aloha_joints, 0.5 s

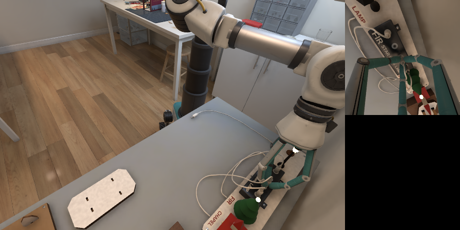R joints 53 4 -62 57 34 -83 71, 717 -49 59, 21 -10 -97, 88 -42 23, 5, tips 0 -10 197, 7 5 199, -7 5 199. Torso joints 480. Base. Camera 853 -349 473, -70 17 -70, 19 98 5
[0.925, 0.074, -1.076, 0.988, 0.591, -1.441, 1.234, 0.03, 0.000, -0.010, 0.197, 0.007, 0.005, 0.199, -0.007, 0.005, 0.199, 0.480, 0.000, 0.000, 0.000]

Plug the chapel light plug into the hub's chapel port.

[0.921, 0.068, -1.081, 0.963, 0.590, -1.421, 1.228, 0.16, 0.000, 0.010, 0.189, -0.023, -0.013, 0.183, 0.022, -0.013, 0.184, 0.480, 0.000, 0.000, 0.000]
